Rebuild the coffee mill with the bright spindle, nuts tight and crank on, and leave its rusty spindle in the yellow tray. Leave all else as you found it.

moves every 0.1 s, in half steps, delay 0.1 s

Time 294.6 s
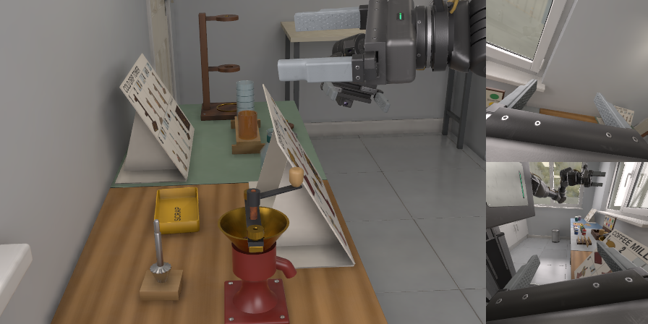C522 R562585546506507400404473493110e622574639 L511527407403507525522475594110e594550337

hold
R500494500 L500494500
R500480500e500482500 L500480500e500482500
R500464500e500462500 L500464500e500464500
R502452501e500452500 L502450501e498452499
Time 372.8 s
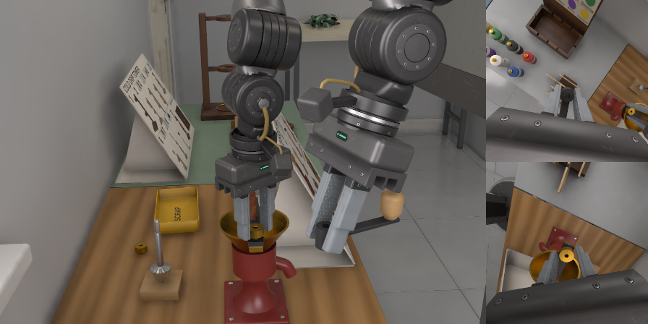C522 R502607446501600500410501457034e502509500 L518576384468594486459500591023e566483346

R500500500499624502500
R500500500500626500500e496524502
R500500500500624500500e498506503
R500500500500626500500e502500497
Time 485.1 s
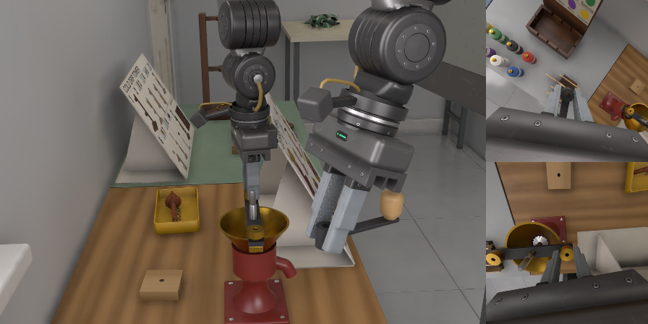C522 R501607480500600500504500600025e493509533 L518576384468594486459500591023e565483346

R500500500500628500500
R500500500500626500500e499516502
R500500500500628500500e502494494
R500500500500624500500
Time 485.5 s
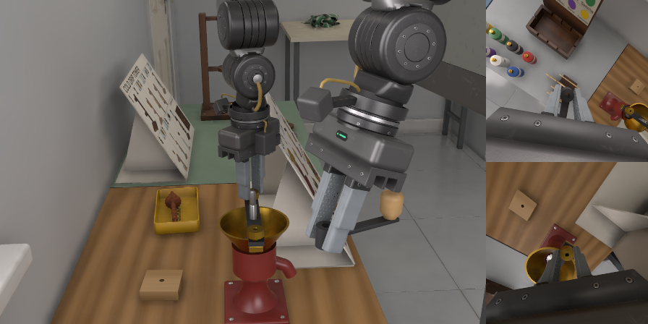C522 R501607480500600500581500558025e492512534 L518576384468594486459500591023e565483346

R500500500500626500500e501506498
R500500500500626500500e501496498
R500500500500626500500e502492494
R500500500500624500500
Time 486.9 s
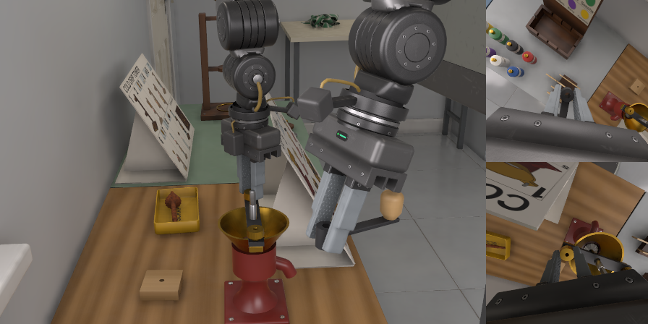C522 R501607480500600500559500419032e492515535 L518576384468594486459500591023e565483346

hold
hold
R502500501500474500500e501488498
R500500500500426500500
R500498500500390500500
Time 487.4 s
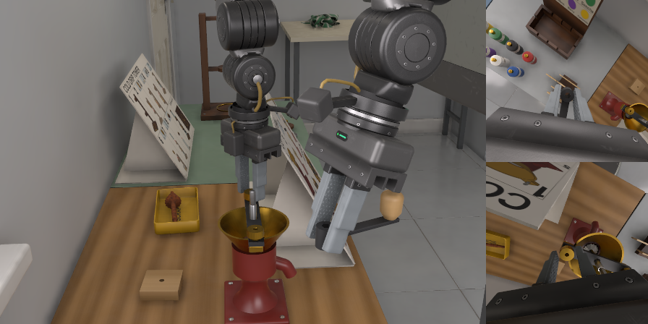C522 R501607480500600500569500427034e492513534 L518576384468594486459500591023e565483346

R500498500500376500500
R502500501500374500500e503476492
R500500500500376500500
R500498500500374500500
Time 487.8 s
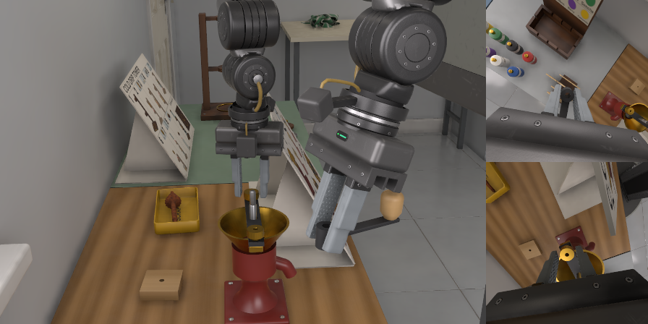C522 R501607480500600500600500505034e493509533 L518576384468594486459500591023e565483346

R502500501500372500500
R500500500500372500500e505476489
R500500500500374500500
R500498500500402500466
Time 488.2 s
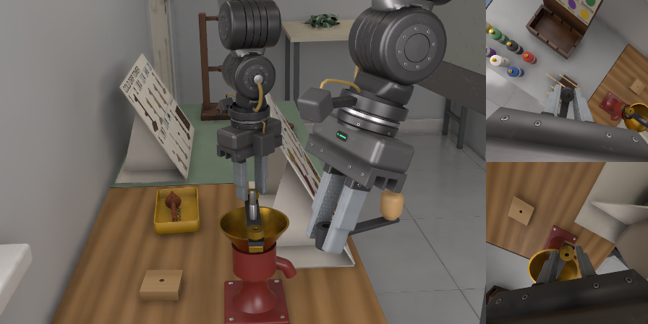C522 R501607480500600500558500582034e494505531 L518576384468594486459500591023e565483346

R500498500499448502500
hold
hold
R500500500
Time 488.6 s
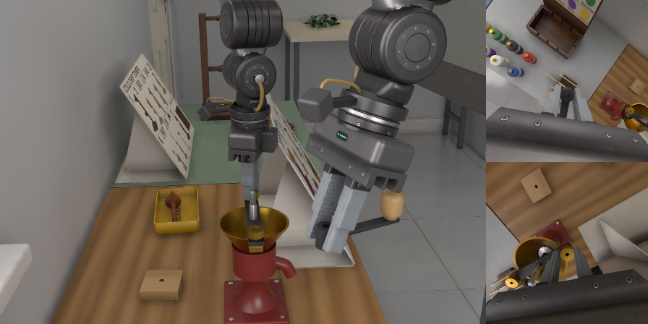C522 R501607480500600500527500596024e494504530 L518576384468594486459500591023e565483346

hold
R500500500500522500500
R500500500500562500500
R500500500500592500500e498512503
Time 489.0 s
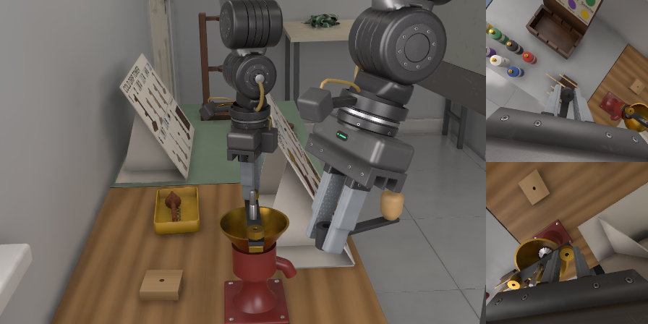C522 R501607480500600500544500590024e493505531 L518576384468594486459500591023e565483346

R500500500500604500500
R500500500500608500500
R500500500500608500500
R500500500500604500500e498514503
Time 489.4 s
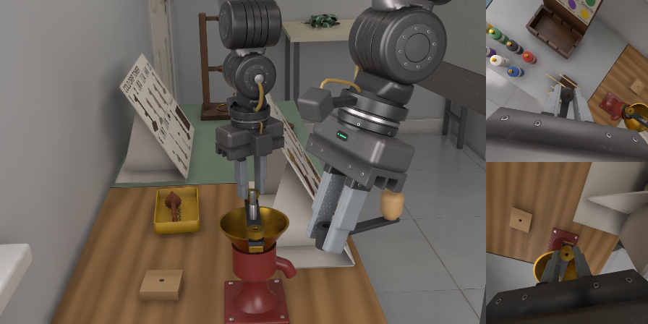C522 R501607480500600500593500536025e493509532 L518576384468594486459500591023e565483346

R500500500500604500500
R500500500500606500500
R500502500500606500500e497516508
R500502500500584500500
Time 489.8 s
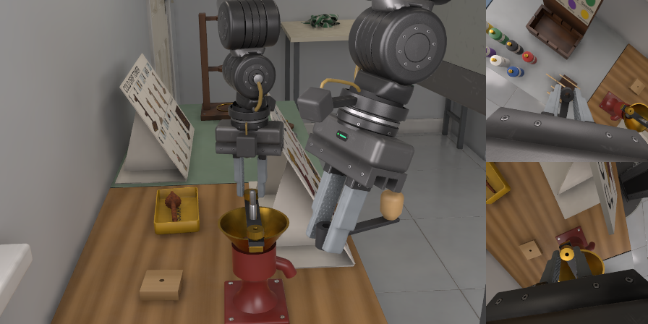C522 R501607480500600500594500465025e492511533 L518576384468594486459500591023e565483346

R500500500500544500500
R502500501500514500500
hold
hold
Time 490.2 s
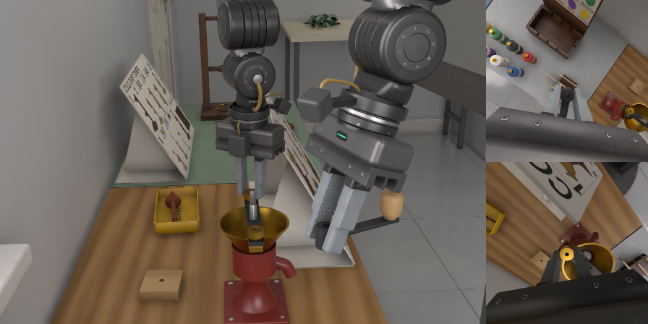C522 R501607480500600500585500448024e492512534 L518576384468594486459500591023e565483346

R500500500500502500516
hold
hold
hold
R500496500
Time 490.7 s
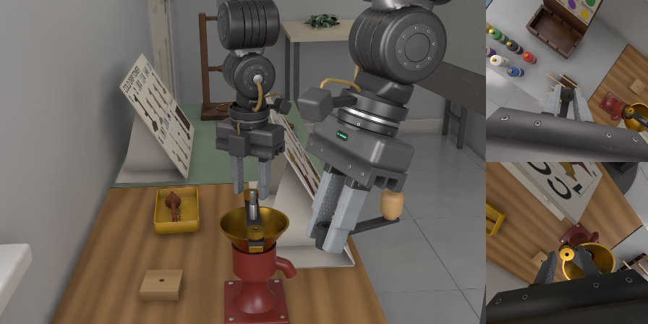C522 R501607480500600500585500447040e492512534 L518576384468594486459500591023e565483346

R502478501
R499456504499498502500 L499500504
R495436521499492504500e509426523 L496504527500502500500
R488428543500484507506e514410541 L492508555
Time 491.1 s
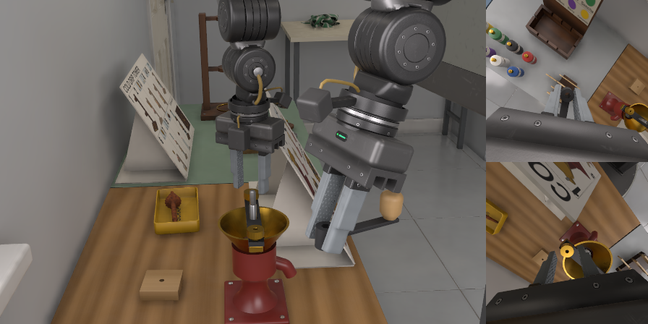C522 R501601480499600500585500448040e493505536 L518576384468594486459500591023e563483348

R476436578502470511500 L487514590501506498500
R467456606502458516510 L482520616499508497500
R463464620503454517500 L479524631499508497500
R463466622505454518504 L476524636501508498500e413502625
